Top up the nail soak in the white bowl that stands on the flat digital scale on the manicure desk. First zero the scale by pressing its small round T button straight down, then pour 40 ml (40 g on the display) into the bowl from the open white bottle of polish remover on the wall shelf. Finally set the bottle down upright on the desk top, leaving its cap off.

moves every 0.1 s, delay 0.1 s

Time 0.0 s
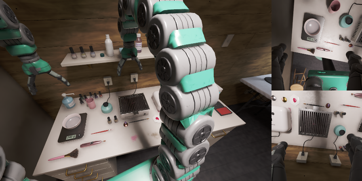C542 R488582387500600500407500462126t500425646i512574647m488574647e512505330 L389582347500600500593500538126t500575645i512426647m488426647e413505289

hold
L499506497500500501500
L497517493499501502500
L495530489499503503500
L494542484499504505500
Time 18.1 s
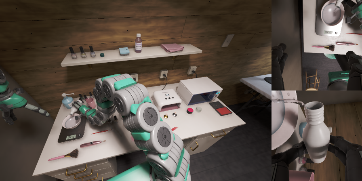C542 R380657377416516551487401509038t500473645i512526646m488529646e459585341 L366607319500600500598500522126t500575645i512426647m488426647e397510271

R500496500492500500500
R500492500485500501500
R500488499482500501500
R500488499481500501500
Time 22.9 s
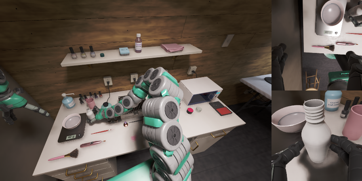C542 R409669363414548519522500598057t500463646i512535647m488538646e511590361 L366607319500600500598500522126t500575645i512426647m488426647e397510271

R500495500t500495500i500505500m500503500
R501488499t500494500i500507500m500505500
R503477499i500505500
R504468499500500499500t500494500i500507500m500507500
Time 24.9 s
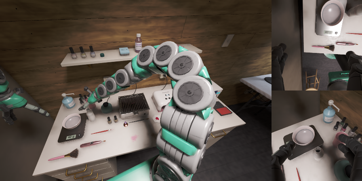C542 R413628362424563518522500597095t500443646i512555647m488555647e513543341 L366607319500600500598500522126t500575645i512426647m488426647e397510271

hold
hold
hold
hold
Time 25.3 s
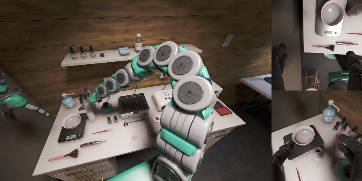C542 R413628362424563518522500597095t500443646i512555647m488555647e513543341 L366607319500600500598500522126t500575645i512426647m488426647e397510271

hold
hold
hold
hold
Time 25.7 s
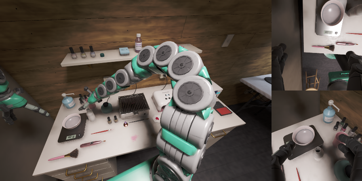C542 R413628362424563518522500597095t500443646i512555647m488555647e513543341 L366607319500600500598500522126t500575645i512426647m488426647e397510271

done
